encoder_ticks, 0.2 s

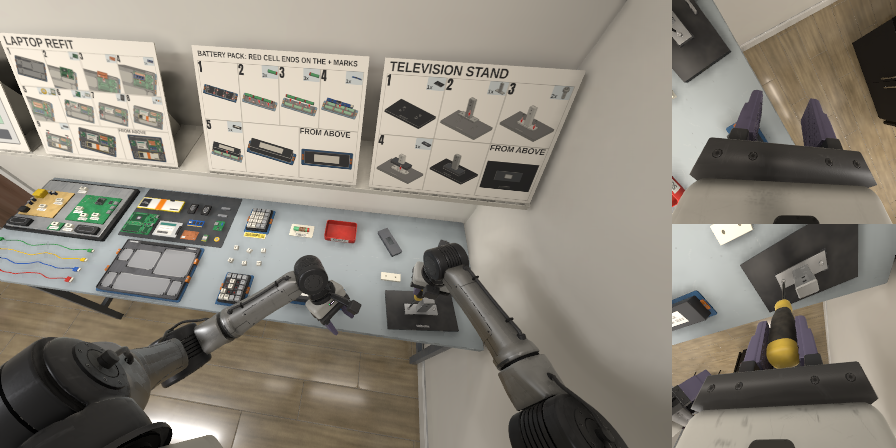R joints 62 3 -85 57 64 -78 -148, 571 24 203, 0 0 -100, 41 -91 0, 29. L joints -1 21 -15 111 54 -92 111, 360 155 182, -5 -57 -82, -100 9 0, 50. Torso joints 574. Base. Head 40 56. Camera 215 46 911, 43 36 -83, 64 -77 0
2752,2079,1080,2700,2779,1158,364,29,2035,2288,1877,3308,2664,1006,3307,50,574,0,0,2048,2503,2684

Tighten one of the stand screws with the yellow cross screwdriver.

2752,2080,1081,2699,2780,1159,363,0,2035,2288,1877,3308,2664,1006,3307,50,574,0,0,2048,2502,2684
